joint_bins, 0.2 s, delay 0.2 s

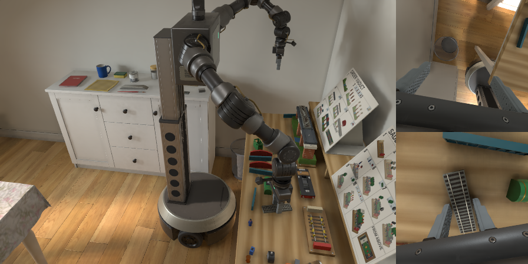R joints 69 57 -111 68 -50 3 87, 466 -564 817, 0 0 -100, -28 96 0, 39. L joints -55 131 32 106 -55 13 140, 482 440 1060, 0 0 -100, 0 -100 0, 110. Torso joints 854. Base. Camera 327 -1422 1716, -17 82 -54, 98 19 -3

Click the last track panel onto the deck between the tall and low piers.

128 128 128 128 128 128 128 0 128 128 128 128 128 128 128 255 128 128 128 128
